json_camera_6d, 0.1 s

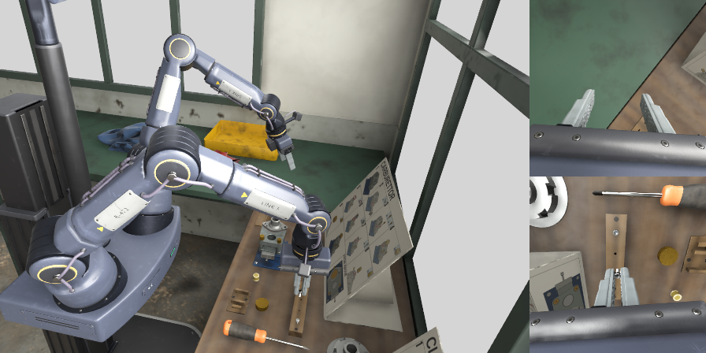R 87 273 891, -6 86 50, -99 -9 4, 8. L 80 -53 1294, 30 75 59, 37 48 -79, 63. Base. Camera 757, 5 -86 -50
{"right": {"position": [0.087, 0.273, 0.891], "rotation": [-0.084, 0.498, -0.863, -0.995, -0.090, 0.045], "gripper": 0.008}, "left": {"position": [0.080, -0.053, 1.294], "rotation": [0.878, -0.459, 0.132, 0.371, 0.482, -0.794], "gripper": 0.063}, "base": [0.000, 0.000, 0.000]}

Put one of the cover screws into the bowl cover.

{"right": {"position": [0.084, 0.238, 0.917], "rotation": [0.168, 0.504, -0.848, -0.984, 0.036, -0.174], "gripper": 0.000}, "left": {"position": [0.080, -0.053, 1.294], "rotation": [0.878, -0.459, 0.132, 0.371, 0.482, -0.794], "gripper": 0.063}, "base": [0.000, 0.000, 0.000]}
